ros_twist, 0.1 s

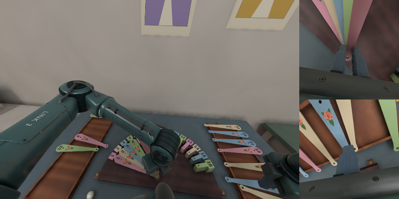R 285 -373 89, 7 -2 -100, -96 25 -7, 0. L 301 7 88, 15 10 -98, 57 -82 0, 14. Base. Camera 118 10 530, 82 10 -56, 11 -99 0

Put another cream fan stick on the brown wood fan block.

right_twist: {linear: {x: 0.017, y: -0.077, z: -0.077}, angular: {x: -0.13, y: -0.42, z: 0.00}}
right_gripper: {position: 0.000}
left_twist: {linear: {x: -0.003, y: -0.003, z: -0.041}, angular: {x: 0.00, y: 0.00, z: 0.00}}
left_gripper: {position: 0.000}
cmd_vel: {linear: {x: 0.000, y: 0.000}, angular: {z: 0.00}}
